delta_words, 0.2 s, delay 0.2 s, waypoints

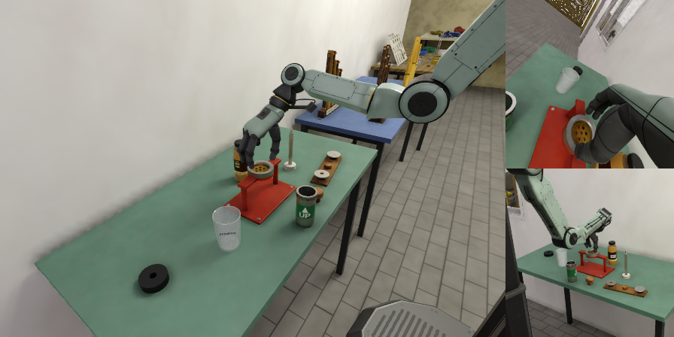R 13 426 761, -5 100 0, -86 -4 -51, 64, tips 20 15 149, 31 98 150, 8 98 150, -13 48 80. Camera 1401, -2 52 86, 100 3 0

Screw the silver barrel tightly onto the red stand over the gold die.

R right 30 up 19 near 30 tipaway 6 ccw 11 tipleft 10 open 11t500494500i500505500m500505500r500500500
